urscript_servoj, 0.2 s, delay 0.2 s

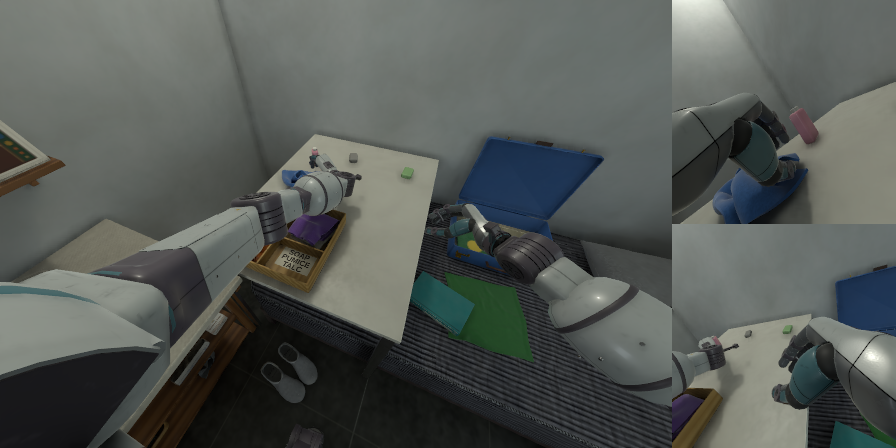R joints 57 52 -56 114 35 -32 85, 705 -79 176, 14 75 -65, 99 -10 9, 34, tips 22 31 154, 29 85 155, 6 85 154. L joints 77 19 -71 34 -21 -70 109, 994 453 41, 37 58 -72, -39 -61 -69, 33, tips 21 -31 153, 30 -85 154, 6 -85 154. Torso joints 503. Base. Head 22 49. Camera 172 29 690, 61 25 -75, 37 -93 0
servoj([1.0019, 0.9146, -0.9700, 1.9849, 0.6180, -0.5671, 1.4909]) # right
rq_move(183) # right
set_thumb([0.022, 0.031, 0.154]) # right
set_index([0.029, 0.085, 0.155]) # right
set_middle([0.006, 0.085, 0.154]) # right
servoj([1.3490, 0.3339, -1.2466, 0.6015, -0.3703, -1.2253, 1.9106]) # left
rq_move(183) # left
set_thumb([0.021, -0.031, 0.153]) # left
set_index([0.030, -0.085, 0.154]) # left
set_middle([0.006, -0.085, 0.154]) # left
set_torso([0.503])
set_base([0.000, 0.000, 0.0000])
set_head([0.3829, 0.8492])

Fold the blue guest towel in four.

rq_move(182) # right
set_middle([0.006, 0.086, 0.154]) # right
servoj([1.3504, 0.3279, -1.2463, 0.5947, -0.3715, -1.2246, 1.9112]) # left
rq_move(207) # left
set_thumb([0.021, -0.036, 0.153]) # left
set_index([0.030, -0.078, 0.154]) # left
set_middle([0.006, -0.077, 0.154]) # left
